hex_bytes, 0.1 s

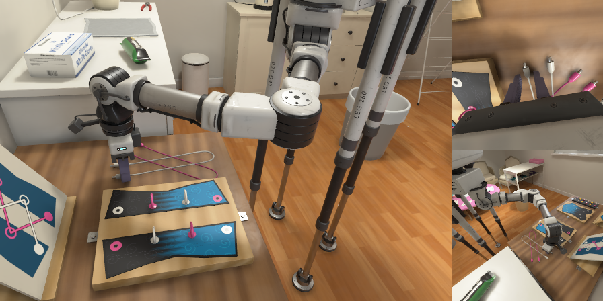R -216 490 579, -1 100 -1, -37 0 93, 26. Base. Camera 505, 4 58 82, 100 -6 0

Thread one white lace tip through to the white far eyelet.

800800800800800800FFF800800800
